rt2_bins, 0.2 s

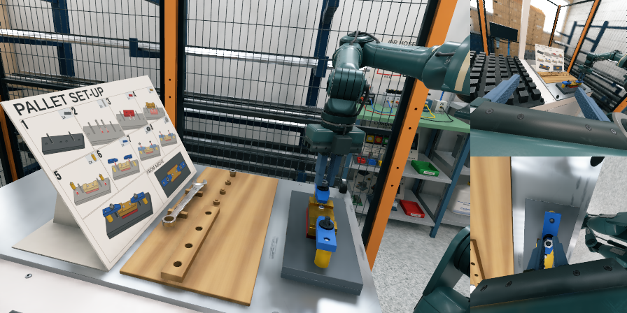R 277 -349 101, 0 -1 -100, -95 32 -1, 16. L 438 278 287, 31 -95 -7, -95 -31 3, 110. Base. Camera 751 78 376, -46 -81 -37, -88 46 8

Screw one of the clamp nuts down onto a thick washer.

0 128 128 128 128 128 113 194 128 128 128 128 128 128 0 128 128 128
